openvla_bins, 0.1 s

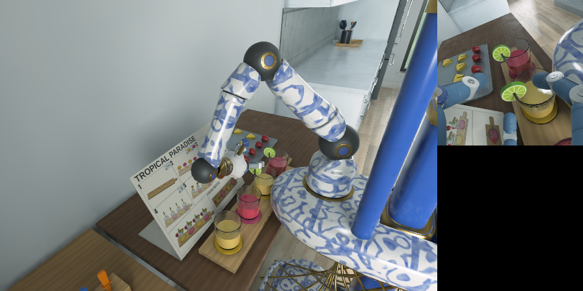R 112 57 882, 60 -5 80, 35 91 -21, 62, tips 0 -39 147, 34 19 147, -34 19 147. Base. Camera 691, -4 -85 -52

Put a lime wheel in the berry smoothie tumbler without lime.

134 114 125 136 133 149 111 128 128 128 128 128 128 128 128 128 128 128 128
